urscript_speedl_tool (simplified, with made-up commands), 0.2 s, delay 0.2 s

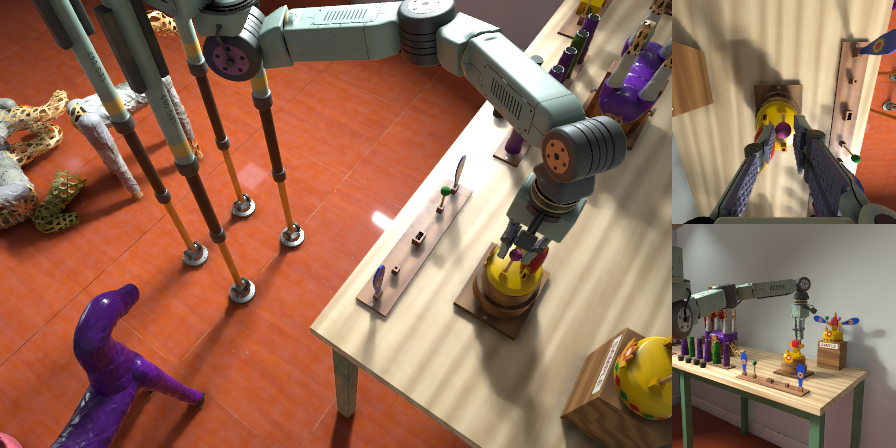R 286 679 388, 0 100 1, -81 -1 59, 24. Base. Camera 882, -2 84 55, 100 2 0

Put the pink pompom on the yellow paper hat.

speedl(in_tool([0.001, 0.055, -0.016, 0.03, 0.02, 0.00]), a=5)
rq_move(204)
set_base([0.000, 0.000, 0.00])
